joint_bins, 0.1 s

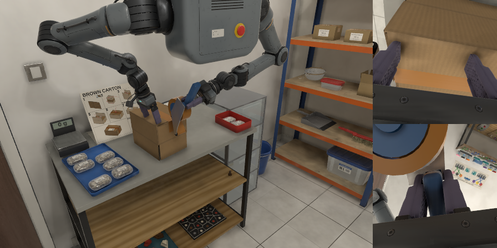R joints 15 51 -102 138 10 -14 -29, 82 61 319, 7 95 -30, -83 -11 -55, 26. L joints 78 48 -123 131 -45 -30 76, 262 148 209, 3 -24 -97, 99 14 0, 94. Torso joints 669. Base. Camera -770 594 714, 76 -47 -44, -54 -84 -3

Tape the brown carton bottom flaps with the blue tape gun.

128 128 128 128 128 128 128 0 128 128 128 128 128 128 128 255 128 128 128 128
